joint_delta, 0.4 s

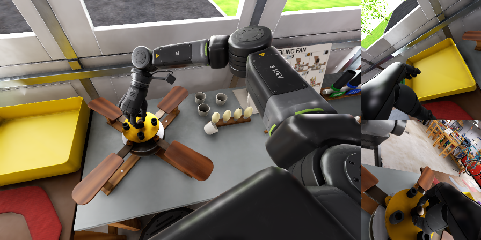R joints 90 28 -105 77 -43 70 90, 442 -66 167, -5 6 -100, -57 82 8, 10, tips 16 28 124, 19 62 125, 6 45 63, -10 43 56, -22 41 51. L joints 120 77 -107 116 77 -69 42, 447 351 325, 0 0 -100, -100 0 0, 96, tips 15 12 123, 21 -106 124, 4 -106 125, -13 -107 122, -28 -104 102. Torso joints 355. Base. Head -28 52. Camera 63 -34 640, 54 -29 -79, -47 -88 1

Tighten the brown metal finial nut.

R501526498534499451546490t509528490i501476489m500500500r500500500l500500500 L500501500500500500500500 B500500500 E501500
